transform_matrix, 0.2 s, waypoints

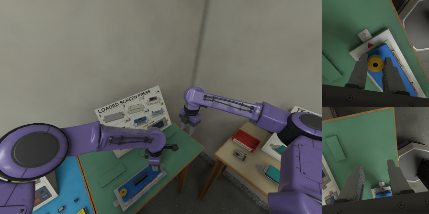R 510 -291 175, 0 0 -100, -93 -38 0, 44. L 433 -94 65, 0 1 -100, -94 35 0, 29. Base. Camera 133 -26 671, 75 -24 -62, -30 -95 0
right matrix: 0.375 -0.927 -0.002 0.510 -0.927 -0.375 -0.004 -0.291 0.004 0.003 -1.000 0.175; gripper: 0.044
left matrix: -0.354 -0.935 -0.001 0.433 -0.935 0.354 0.005 -0.094 -0.005 0.003 -1.000 0.065; gripper: 0.029
base: 0.000 0.000 0.000

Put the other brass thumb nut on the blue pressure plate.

right matrix: 0.361 -0.932 -0.004 0.510 -0.932 -0.361 0.003 -0.291 -0.004 0.003 -1.000 0.175
left matrix: -0.355 -0.935 0.000 0.434 -0.935 0.355 0.006 -0.093 -0.005 0.002 -1.000 0.055; gripper: 0.020
